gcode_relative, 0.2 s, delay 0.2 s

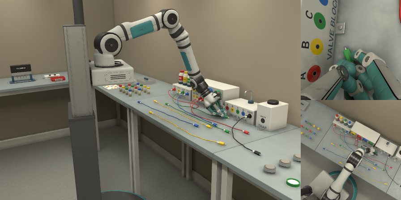R 700 -22 15, 47 -44 -77, -56 52 -64, 20, tips 0 30 92, 13 -4 150, -4 -9 129, 7 -13 111, -14 -4 150. Base. Camera -125 -1477 578, 25 93 -27, 96 -27 -3

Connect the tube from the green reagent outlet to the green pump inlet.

G91 G1 X-0.2 Y0.3 Z7.3 A0.0 B0.0 C0.0 S24.7
